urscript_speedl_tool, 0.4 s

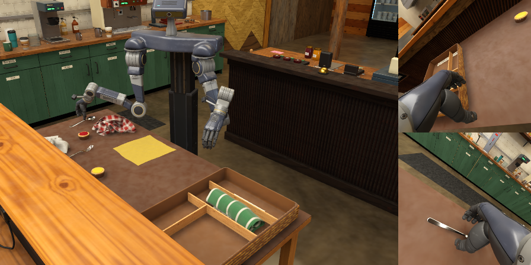R -744 916 2089, -9 100 -3, -70 -4 72, 53, tips 15 14 124, 21 80 125, 4 84 125, -12 84 121, -28 89 109. L 57 791 1503, 0 100 0, 52 0 86, 75, tips 16 -2 124, 21 -92 125, 4 -92 125, -12 -93 121, -28 -94 108. Base. Camera 964, 0 44 90, 100 0 0

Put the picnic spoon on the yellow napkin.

speedl(in_tool([0.000, 0.000, 0.015, 0.01, 0.02, -0.09]), a=5) # right
rq_move(181) # right
set_thumb([0.000, 0.017, 0.000]) # right
set_index([0.000, -0.021, 0.000]) # right
set_middle([0.000, -0.028, 0.000]) # right
set_ring([0.000, -0.028, 0.000]) # right
set_little([0.001, -0.036, -0.001]) # right
speedl(in_tool([0.000, 0.000, 0.000, 0.00, 0.00, 0.00]), a=5) # left
rq_move(54) # left
set_thumb([0.000, 0.000, 0.000]) # left
set_index([0.000, 0.000, 0.000]) # left
set_middle([0.000, 0.000, 0.000]) # left
set_ring([0.000, 0.000, 0.000]) # left
set_little([0.000, 0.000, 0.000]) # left
set_base([0.000, 0.000, 0.000])
